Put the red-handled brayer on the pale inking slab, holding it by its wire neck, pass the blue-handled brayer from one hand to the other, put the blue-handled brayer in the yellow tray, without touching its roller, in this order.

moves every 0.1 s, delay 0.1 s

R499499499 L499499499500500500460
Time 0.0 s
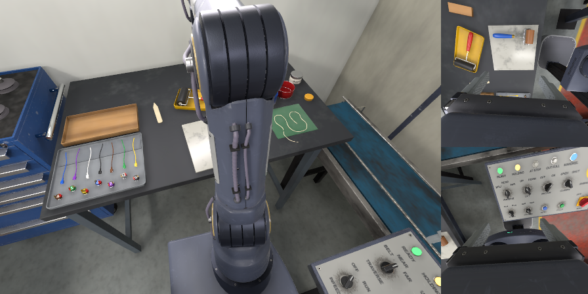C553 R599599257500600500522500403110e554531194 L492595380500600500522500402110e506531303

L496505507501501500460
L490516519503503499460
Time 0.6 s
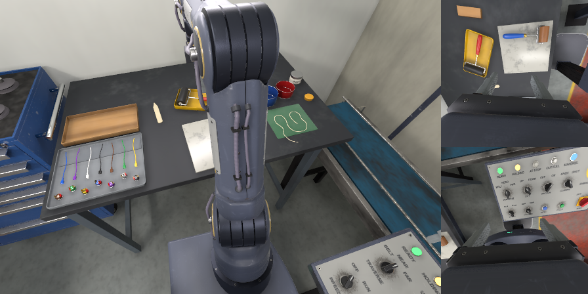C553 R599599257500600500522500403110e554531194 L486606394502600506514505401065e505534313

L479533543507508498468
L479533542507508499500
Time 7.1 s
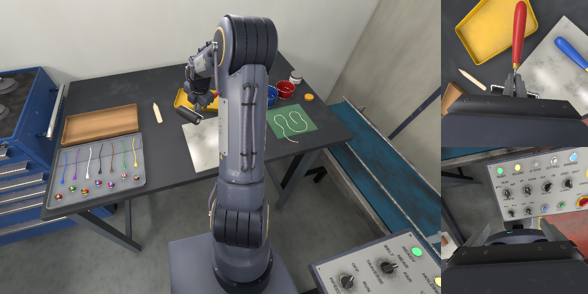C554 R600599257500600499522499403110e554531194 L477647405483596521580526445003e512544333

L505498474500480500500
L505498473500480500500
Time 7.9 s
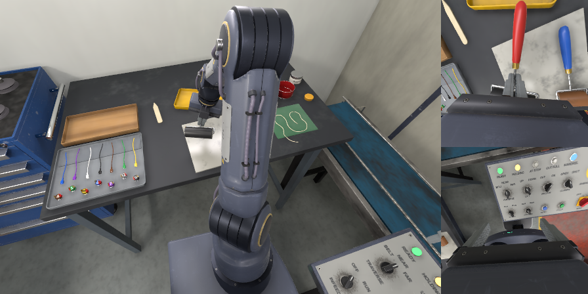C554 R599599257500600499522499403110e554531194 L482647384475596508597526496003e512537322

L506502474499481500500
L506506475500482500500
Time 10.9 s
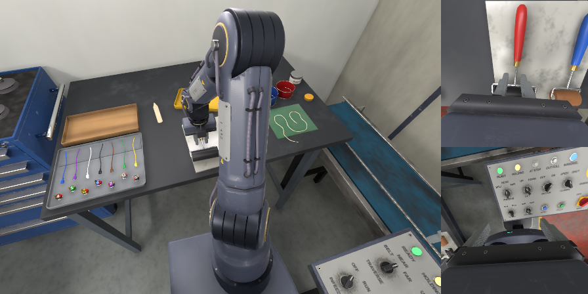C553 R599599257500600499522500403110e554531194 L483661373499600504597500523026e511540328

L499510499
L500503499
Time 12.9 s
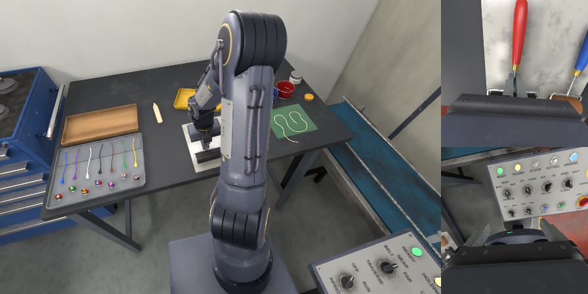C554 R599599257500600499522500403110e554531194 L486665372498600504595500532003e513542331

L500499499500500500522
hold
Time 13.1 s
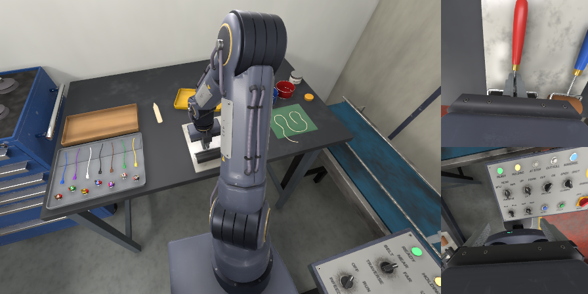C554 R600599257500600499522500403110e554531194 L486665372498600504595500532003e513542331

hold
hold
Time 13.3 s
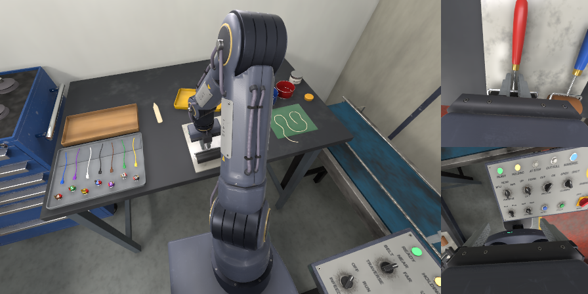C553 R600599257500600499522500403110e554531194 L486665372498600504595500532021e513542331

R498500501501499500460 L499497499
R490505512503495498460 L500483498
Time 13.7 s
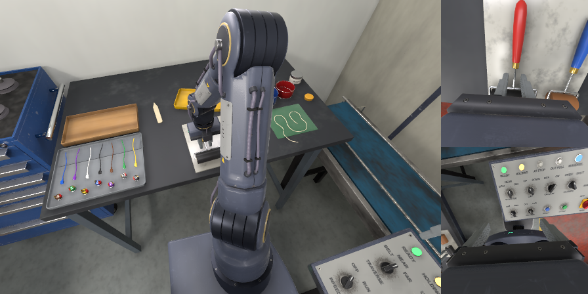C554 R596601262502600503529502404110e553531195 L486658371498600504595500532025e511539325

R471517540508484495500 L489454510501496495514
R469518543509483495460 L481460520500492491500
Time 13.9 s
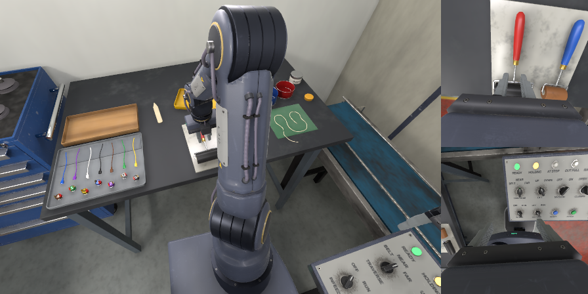C553 R590605270505600509540506408081e552531197 L484649374502600505594497534025e508536320

R469518543509483495460 L474469529500490488500
R469519544509483495460 L472476533501489487500
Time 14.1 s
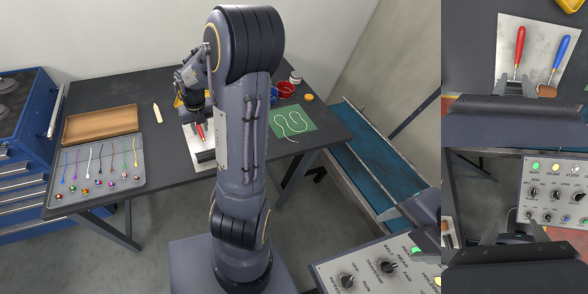C553 R586608277506599514548509413060e552531198 L481643378507600505592492539038e508536320

R469517543509483495473 L475480531501490488500
R470517541509483495500 L479483525501491489500
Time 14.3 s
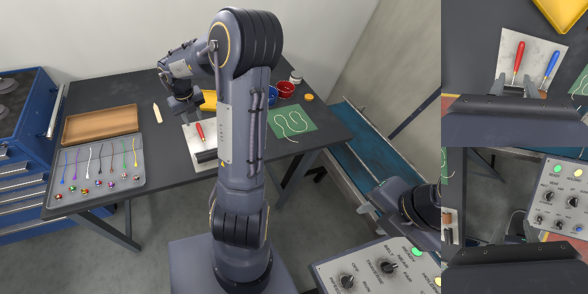C554 R578613289508597522561513422025e551532204 L474638386517598507586481548039e510542330

R470517541509483495500 L483486520501492491500
R468518543509482495500 L489491512
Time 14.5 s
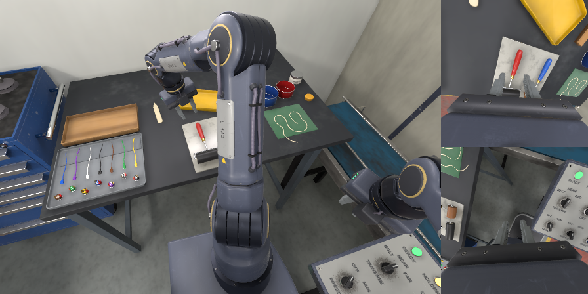C554 R573615295508596527569514429025e551532206 L471635389522597508583477551039e509544333

R468517543509483495500 L496497504
R469517543509483495500
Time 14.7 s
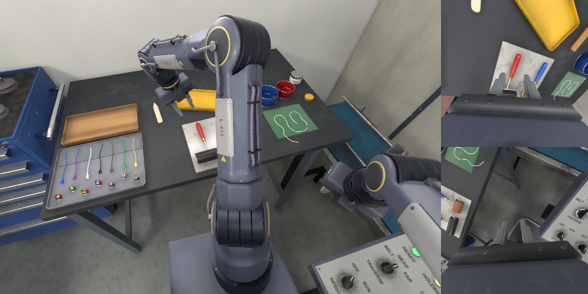C554 R565620306507593535580516442025e550535214 L469634391525597509581474553039e508547337

R470517542509483495500
R468517543509483495500
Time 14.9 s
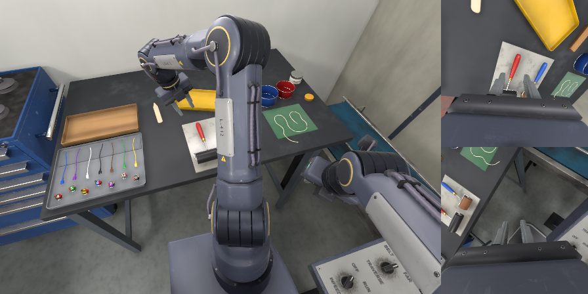C554 R560623313507591540585516450025e550536217 L469634391524597509581474553039e508547337

R468518543510483495500
R468517543510483495500
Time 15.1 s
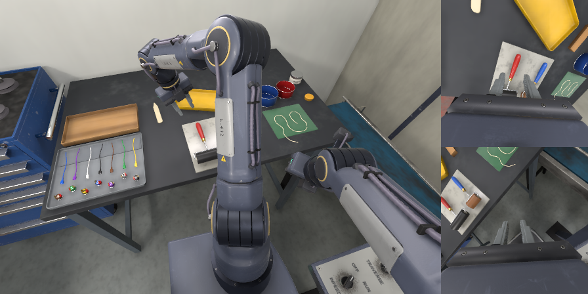C554 R552628324504588548592515464025e549540226 L469634391524597509581474553039e508546337

R468517542509483495500
R468517542509483495500
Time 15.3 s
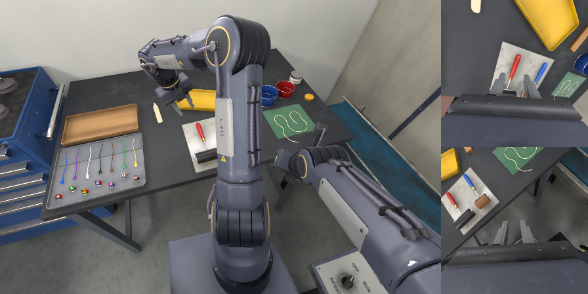C554 R547631331501585552595514474025e549542230 L469634391524597509581475553039e508546337

R468517543509482495500
R469516542509483495500
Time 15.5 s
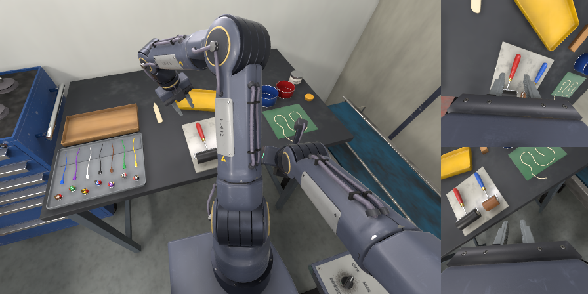C554 R540634340498582557598512486025e548546236 L469634391524597509581475553039e508546337

R468517543509483495500
R467517542509483495500
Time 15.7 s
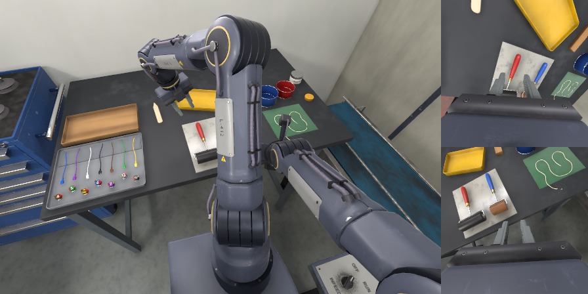C554 R533638348493579561600509499025e548551243 L469634391524597509581475553039e508546337

R469518542509483495500
R473518539508486496500
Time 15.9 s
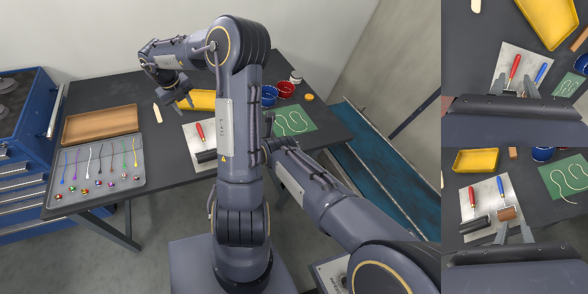C554 R525643360487575565599504515025e547562253 L469634391524597509581475553039e508546337

R478519534506489497500
R483519529504493498500
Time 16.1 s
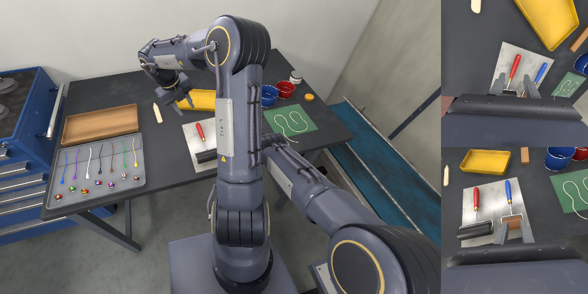C554 R520647367483572567597501523025e547570258 L469634391524597509581475553039e508546336

R490519524503496499500
R496512514
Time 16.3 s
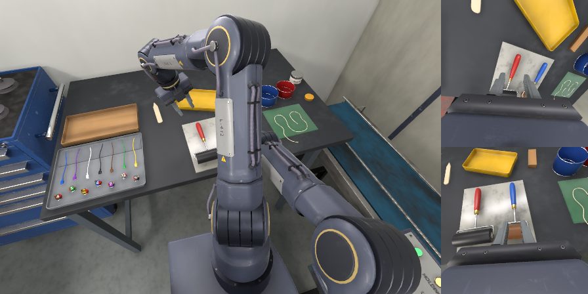C554 R518650371482572567597500526025e546574261 L469634391524597509581475553039e508546336

hold
hold
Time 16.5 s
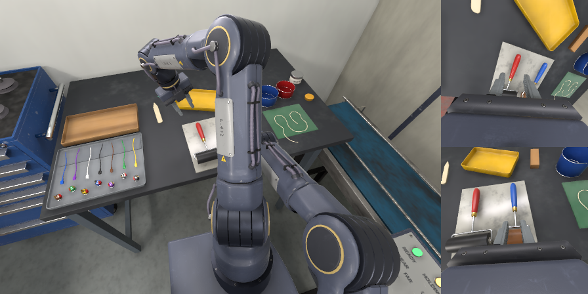C554 R517652373481571568596500527025e546579263 L469634391524597509581475553039e508546336

hold
hold
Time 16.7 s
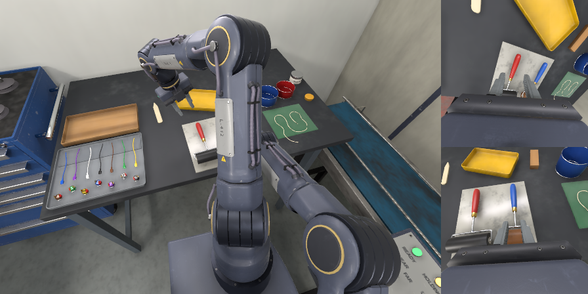C554 R517652373481571568596500527025e546579263 L469634391524597509581475553039e508546336

hold
hold
R500498498
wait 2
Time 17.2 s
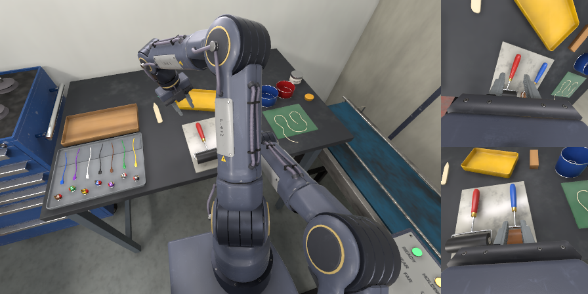C554 R517652373481571568596500527025e546579263 L469634391524597509581475553039e508546336

hold
hold
Re504504501
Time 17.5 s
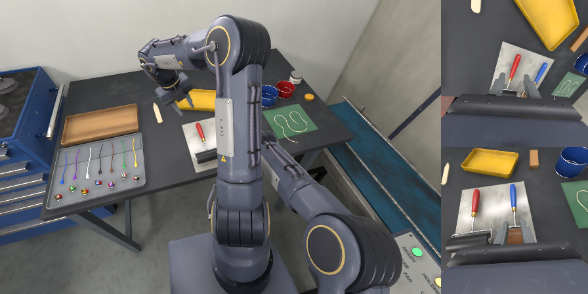C554 R517652373481571568596500527025e546579263 L469634391524597509581475553039e508546336

Re508507502
R500500499e510508502
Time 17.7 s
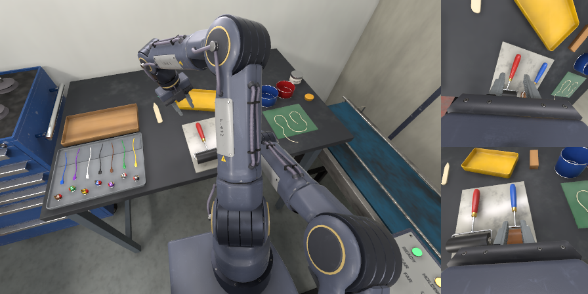C554 R517652373481571568596500527025e546579263 L469634391524597509581475553039e508546336

R499501500e509510503
R498508507
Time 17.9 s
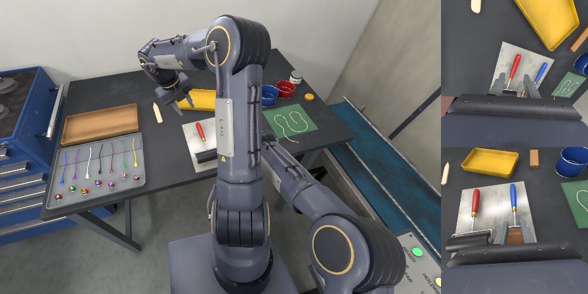C554 R517652373481571568596500527025e550581263 L469634391524597509581475553039e508546336

R496517515
R494521519
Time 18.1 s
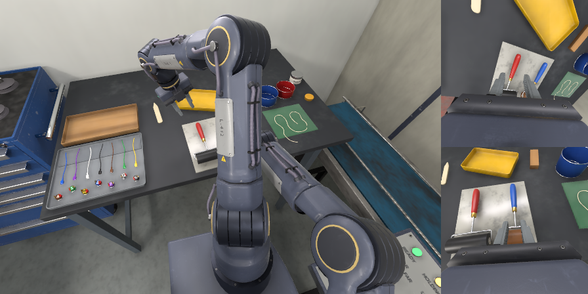C554 R517654375481571568596500527025e549587266 L469634391524597509581475553039e508546337

R494519517
R496514514
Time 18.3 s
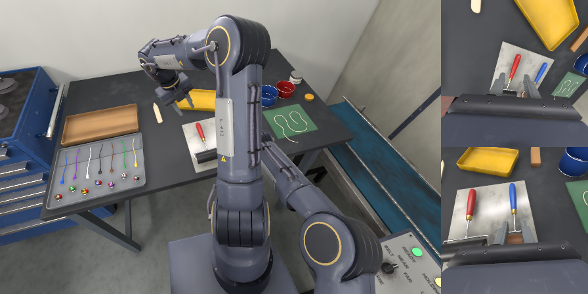C554 R515659380481571568596500527025e546594268 L469634391524597509581475553039e508546336

R497511510e493530507
R498506505e496520505
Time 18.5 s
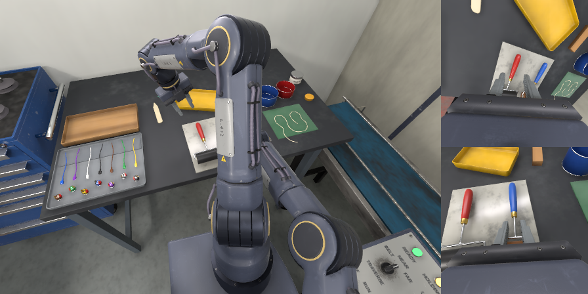C554 R515661382481571568596500527025e545597269 L469634391524597509581475553039e508546336

hold
hold
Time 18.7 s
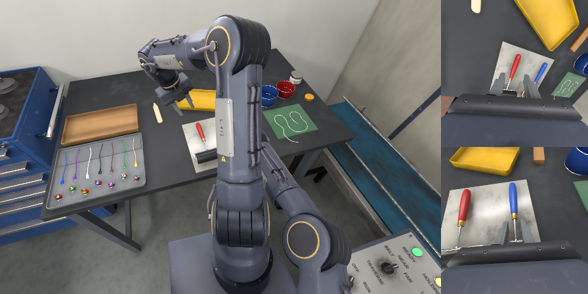C554 R515663384481571568596500527025e544601270 L469634391524597509581475553039e508546336

R500499499500500500474
R500499499
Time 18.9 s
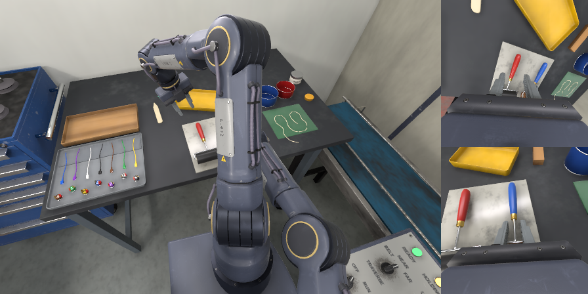C554 R515663384481571568596500527025e544601270 L469634391524597509581475553039e508546336

hold
hold
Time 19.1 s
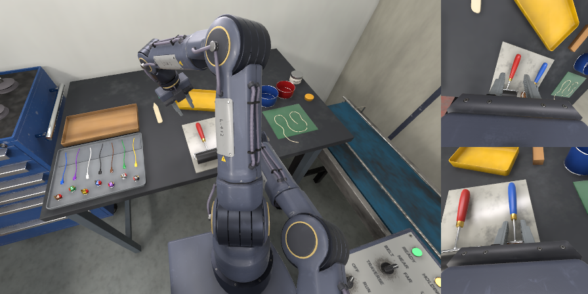C554 R514663384481571568596500527025e544602270 L469634391524597509581475553039e508546336

hold
hold
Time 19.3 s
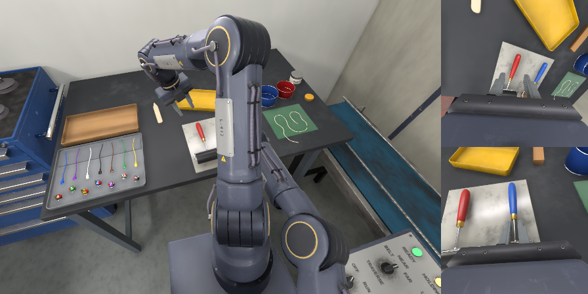C554 R514663384481571568596500527004e544602270 L469634391524597509581475553039e508546336

hold
hold
R500496498
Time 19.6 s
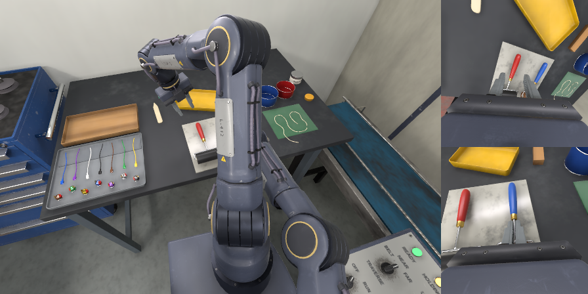C554 R514663384481571568596500527003e544602270 L469634391524597509581475553039e508546336

R500483498
R500469498500499500500 L503499499
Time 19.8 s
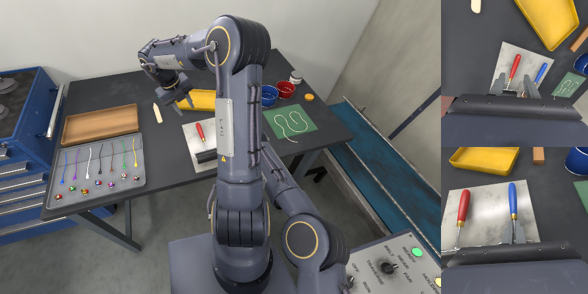C554 R514663383481571568596500527003e544601270 L469634391524597509581475553039e508546336

R497461493500494500500 L517499500
R494463487500489500500 L533499501500500499500
